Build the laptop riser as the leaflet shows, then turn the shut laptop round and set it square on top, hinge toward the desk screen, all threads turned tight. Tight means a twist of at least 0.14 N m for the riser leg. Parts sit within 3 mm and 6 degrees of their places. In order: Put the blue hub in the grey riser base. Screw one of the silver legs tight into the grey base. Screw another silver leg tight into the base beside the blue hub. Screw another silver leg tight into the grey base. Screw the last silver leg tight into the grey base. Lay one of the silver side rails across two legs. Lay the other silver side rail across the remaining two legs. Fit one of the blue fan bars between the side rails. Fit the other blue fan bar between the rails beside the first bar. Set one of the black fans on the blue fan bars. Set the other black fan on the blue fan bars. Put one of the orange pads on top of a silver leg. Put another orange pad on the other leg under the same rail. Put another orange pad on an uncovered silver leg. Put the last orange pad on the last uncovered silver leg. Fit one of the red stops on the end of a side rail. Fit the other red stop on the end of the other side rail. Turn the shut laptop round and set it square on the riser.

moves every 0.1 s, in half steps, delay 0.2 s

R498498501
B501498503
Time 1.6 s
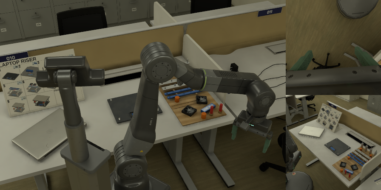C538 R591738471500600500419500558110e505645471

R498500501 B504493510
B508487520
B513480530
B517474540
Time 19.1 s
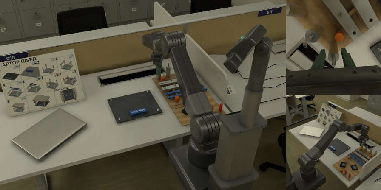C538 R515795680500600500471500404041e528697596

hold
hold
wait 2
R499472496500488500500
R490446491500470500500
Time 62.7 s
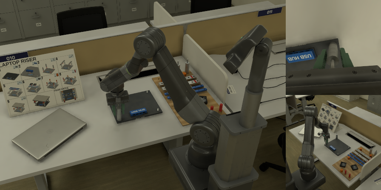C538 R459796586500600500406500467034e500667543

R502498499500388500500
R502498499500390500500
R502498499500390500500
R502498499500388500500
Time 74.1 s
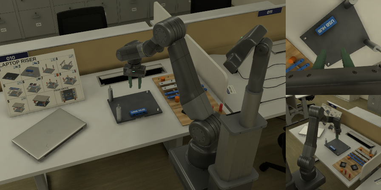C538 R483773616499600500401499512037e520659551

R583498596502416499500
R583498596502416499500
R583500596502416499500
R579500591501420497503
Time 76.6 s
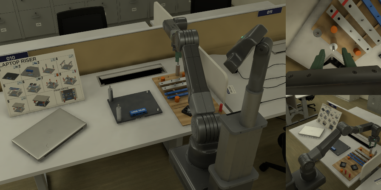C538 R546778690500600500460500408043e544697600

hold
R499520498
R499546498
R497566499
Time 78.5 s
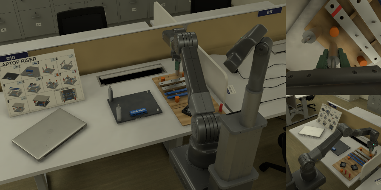C538 R545794690500600500465500406025e543700602

R458472388500416500500
R457482386500416500500
R454486385499414498500
R454492385497414499500
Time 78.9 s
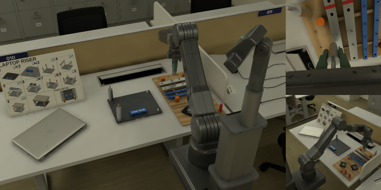C538 R538784673500600501518501402025e540680588

R454496385498416501500
R456498384500416500500
R456498384500416500500
R456498384498416501500
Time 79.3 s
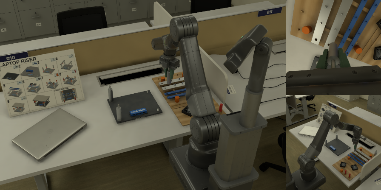C538 R527782645500600500578500438025e536667572

R457498386498416501500
R458498388500418500500
R459500396500424500500
R472510423498446501500
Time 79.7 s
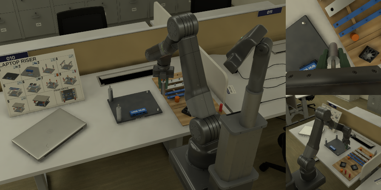C538 R518782621500600500600500496025e533658557

R485518457498468501500
R493514483
R498504494500496500500
hold
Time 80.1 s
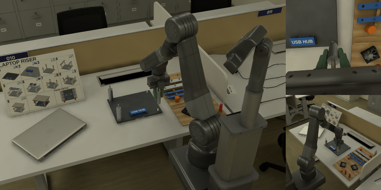C538 R511784604500600500593500537025e531654548

hold
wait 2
R504500500
hold
hold
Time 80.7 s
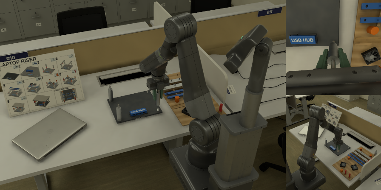C538 R511785603500600500592500539025e530654548

hold
R502520499
R502540499
R501540497
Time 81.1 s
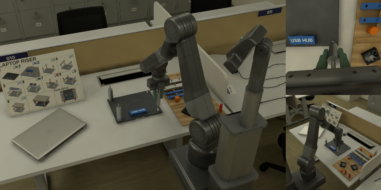C538 R511786604500600500592500539025e530654549

R499526498
R501520497
R501516497
hold
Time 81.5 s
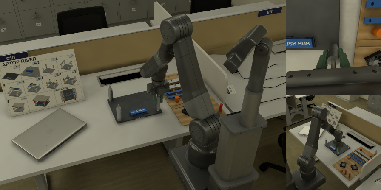C538 R511793604500600500592500539025e527658553

R502500499
R502500499
hold
R502500499500508500500
R502500499500546500500
R502502499500588500500
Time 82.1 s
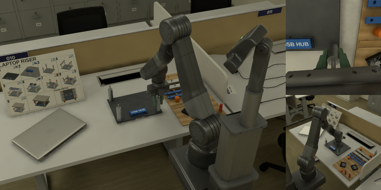C538 R511795604500600500592500539025e526659555

R502502499500608500500
R502502499500612500500
R502502499500614500500
R502502499500614500500
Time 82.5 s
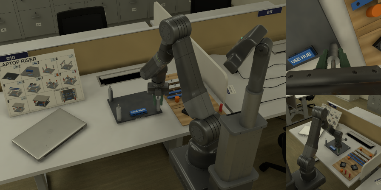C538 R511795604500600500599500486025e526659555

R502502499500612500500
R502502499500612500500
R502502499500614500500
R502502499500614500500
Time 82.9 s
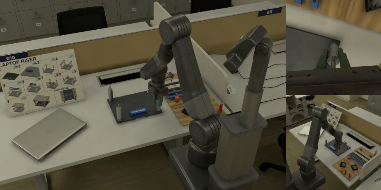C538 R511795604500600500556500417025e525659555

R502502499500612500500
R502502499500612500500
R502502499500614500500
R502502499500614500500
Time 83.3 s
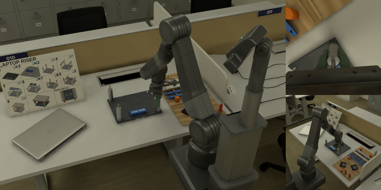C538 R511795604500600500476500403025e525659555

R501502497500612500500
R501502497500612500500
R501502497500612500500
R501502497500614500500
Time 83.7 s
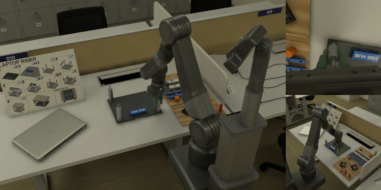C538 R511795604500600500412500453025e526659555

R501502497500614500500
R501502497500612500500
R501502497500612500500
R501502497500614500500
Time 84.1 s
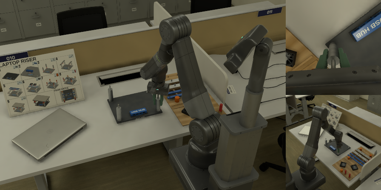C538 R511795604500600500406500534025e526659555

R501502497500614500500
R501502497500612500500
R501502497500612500500
R501502497500612500500
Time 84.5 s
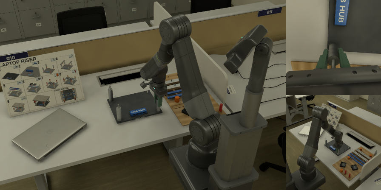C538 R511795604500600500462500593025e526659555

R499502498500612500500
R499502498500606500510
R499502498500564500509
R500502500500512500500
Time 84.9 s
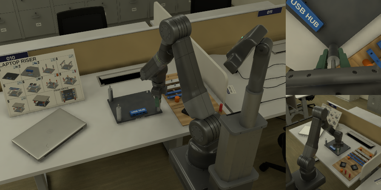C538 R511795604500600500543500590025e525659555

R502502499500454500500
R502502499500410500500
R501500497500392500500
R499498498500388500500
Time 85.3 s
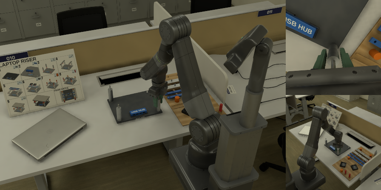C538 R511796604500600500561500579034e525659555

R499498498500388500500
R502498499500388500500
R502500499500388500500
R501500497500388500500
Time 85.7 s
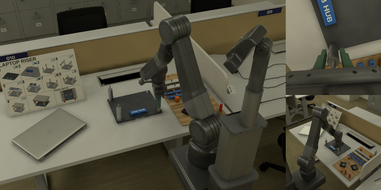C538 R511796604500600500477500597034e525659555

R501498497500388500500
R502498499500388500500
R502498499500390500500
R501500497500390500500
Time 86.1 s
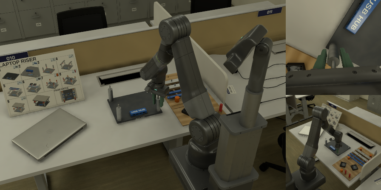C538 R511796604500600500418500557034e525659555

R501498497500388500500
R502498499500388500500
R502498499500388500500
R501500497500388500500
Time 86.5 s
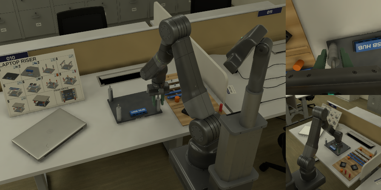C538 R511796603500600500405500468034e525659555

R501500497500388500500
R502498499500388500500
R502498499500388500500
R500498500500388500500
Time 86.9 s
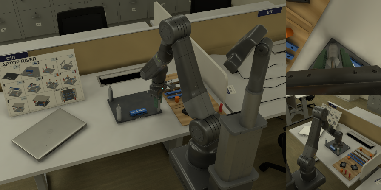C538 R511796603500600500460500409034e525659555

R499500498502388499500
R501500497503390501500
R501498497500390500500
R502498499500388500500
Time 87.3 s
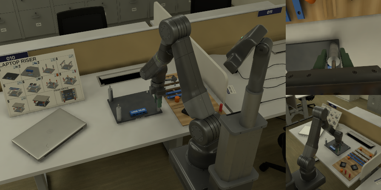C538 R511796604500600500540500409034e525659555

R502498499500388500500
R502498499500388500500
R502498499500388500500
R501500497500396500483
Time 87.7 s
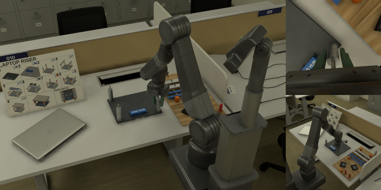C538 R511796604500600500591500458034e525659555

R501500497500432500500
R501498497500470500500
R502498499
hold
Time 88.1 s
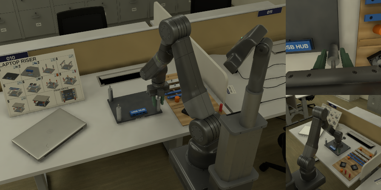C538 R511796604500600500593500536034e525659555

hold
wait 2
R502500499500546500490
R502500499500592500500
R502500499500612500500
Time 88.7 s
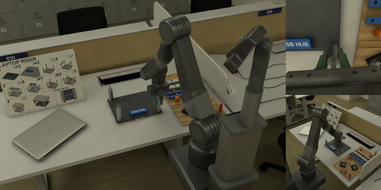C538 R511796604500600500592500540025e525659555

R502500499500612500500
R502500499500612500500
R502500499500612500500
R502500499500614500500
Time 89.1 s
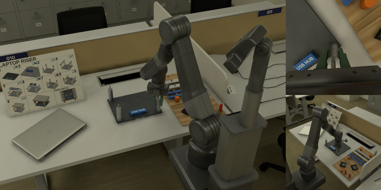C538 R511796604500600500594500467025e525659555

R502500499500614500500
R502500499500612500500
R502500499500612500500
R502500499500612500500
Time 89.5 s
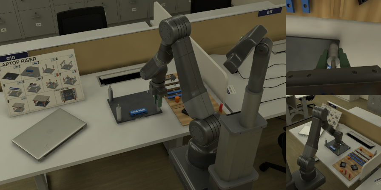C538 R511796604500600500538500407025e525659555

R502500499500612500500
R502500499500612500500
R502500499500614500500
R501500497500614500500
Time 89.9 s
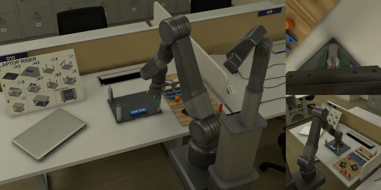C538 R511796604500600500467500406025e525659556

R501500497500612500500
R501500497500612500500
R501500497500612500500
R501500497500612500500
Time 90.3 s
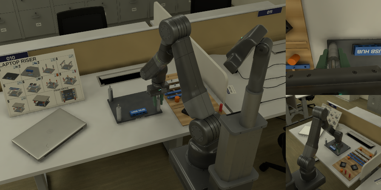C538 R511796604500600500404500471025e525659555

R501500497500612500500
R501500497500614500500
R501500497500614500500
R501500497500612500500
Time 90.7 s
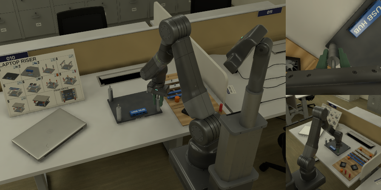C538 R511796604500600500414500551025e525659555

R501500497500612500500
R501500497500612500500
R501500497500612500500
R501500497500614500500
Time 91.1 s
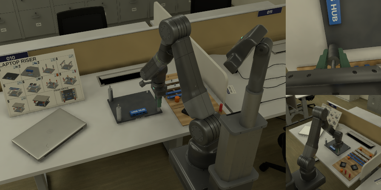C538 R511796604500600500481500598025e525659555

R501500497500606500510
R502500499500564500509
R500500500500512500500
R500500500500454500500
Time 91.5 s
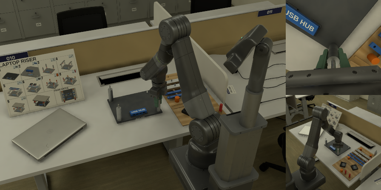C538 R511796604500600500559500581025e525659555

R500500500500410500500
R501500497500392500500
R501498497500388500500
R502498499500388500500
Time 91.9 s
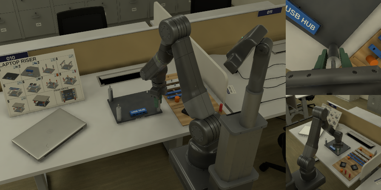C538 R511796604500600500546500589031e525660556

R502498499500388500500
R502500499500388500500
R501498497500388500500
R501498497500388500500
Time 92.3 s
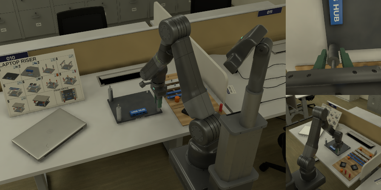C538 R511796604500600500466500594034e525659556

R500498500500390500500
R500500500500390500500
R502500499500388500500
R501498497500388500500
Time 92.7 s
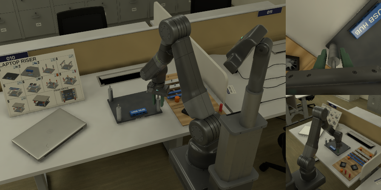C538 R511796604500600500404500529034e525659555

R501498497500388500500
R501498497500388500500
R502500499500390500500
R502498499500390500500
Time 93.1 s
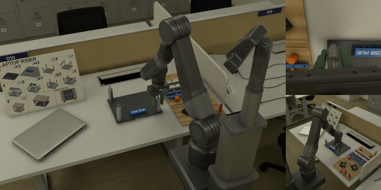C538 R511796604500600500409500458034e525659556

R502498499500388500500
R501498497500388500500
R501500497500388500500
R501500497502388499500
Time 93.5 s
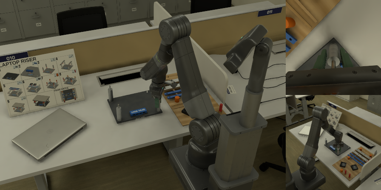C538 R511796604500600500479500402034e525659556

R502498499502388499500
R502498499500390500500
R500498500500390500500
R499500498500388500500
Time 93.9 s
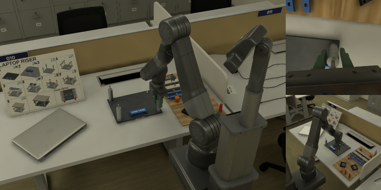C538 R511796604500600500559500419034e525659555

R501498497500388500500
R502498499500388500500
R502498499500396500483
R501500497500432500500
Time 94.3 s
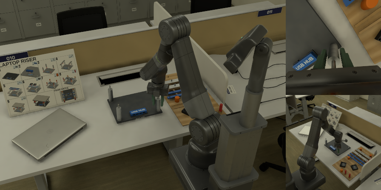C538 R511796604500600500599500488034e525660556

R501500497500470500500
hold
hold
hold
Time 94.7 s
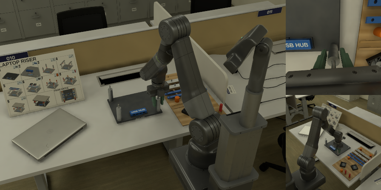C538 R511796604500600500592500539026e525660556

hold
R502498499501546502500
R502498499501594502500
R502498499500612500500
R502498499500612500500
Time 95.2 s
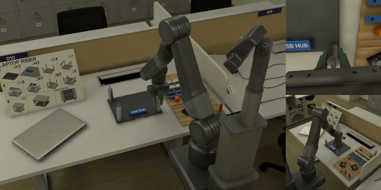C538 R511796604500600500596500528025e525660556

R502498499500612500500
R502498499500612500500
R502498499500612500500
R502498499500612500500
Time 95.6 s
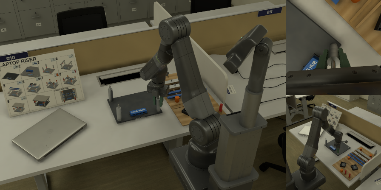C538 R511796604500600500585500448025e525660556

R502498499500614500500
R502498499500614500500
R502498499500612500500
R502498499500612500500
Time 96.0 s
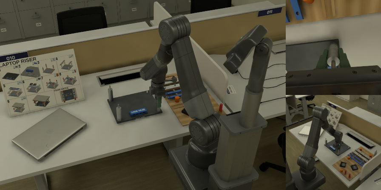C538 R511796604500600500518500402025e525660556

R502498499500612500500
R502498499500612500500
R501498497500612500500
R501498497500614500500
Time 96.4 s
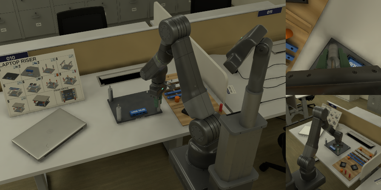C538 R511796604500600500439500420025e525660556

R501498497500614500500
R501498497500612500500
R501498497500612500500
R501498497500612500500
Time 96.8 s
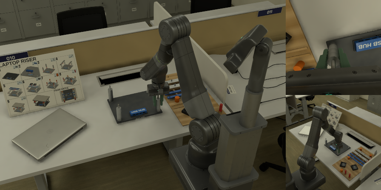C538 R511796604500600500400500492025e525660556

R501498497500612500500
R501498497500614500500
R501498497500614500500
R501498497500612500500
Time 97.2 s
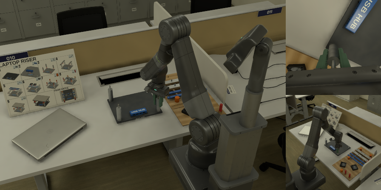C538 R511796604500600500427500568025e525660556

R501498497500612500500
R501498497500612500500
R501498497500612500500
R502498499500604500510
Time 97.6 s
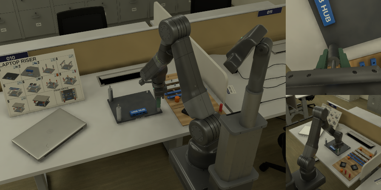C538 R511796604500600500502500600025e525660556

R502498499500564500509
R502498499500514500500
R502498499500460500500
R501498497500420500500
